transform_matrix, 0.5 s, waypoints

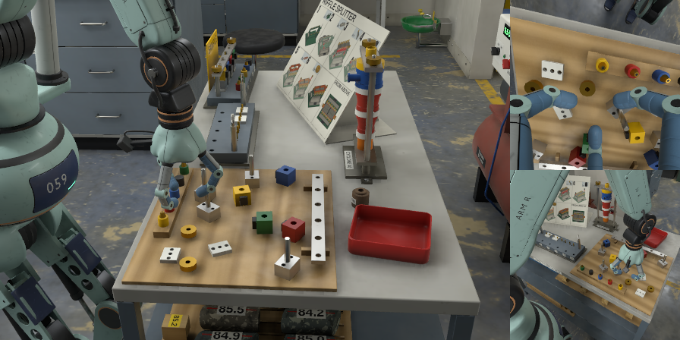R 391 -53 86, -2 1 -100, 4 100 1, 47, tips 0 -32 133, 27 16 133, -27 16 133. Base. Camera 861 -841 634, -34 81 -48, 93 37 -3
matrix: -0.999 0.041 -0.017 0.391 0.041 0.999 0.010 -0.053 0.017 0.009 -1.000 0.086; gripper: 0.047; thumb: 0.000 -0.032 0.133; index: 0.027 0.016 0.133; middle: -0.027 0.016 0.133
base: 0.000 0.000 0.000

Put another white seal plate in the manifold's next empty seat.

matrix: -0.982 0.189 -0.007 0.405 0.189 0.982 0.003 -0.129 0.007 0.001 -1.000 0.038; thumb: 0.000 -0.031 0.133; index: 0.028 0.016 0.133
